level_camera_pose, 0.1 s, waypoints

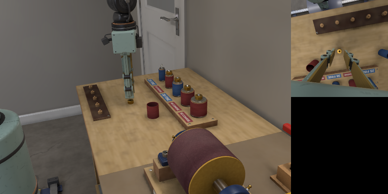R -90 443 1068, 0 100 0, 1 0 100, 41. Base. Camera 1300, -3 41 91, 100 6 0
R477611517500600500501500600041 B500500500

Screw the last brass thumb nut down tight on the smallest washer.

R477617517500600500503500600041
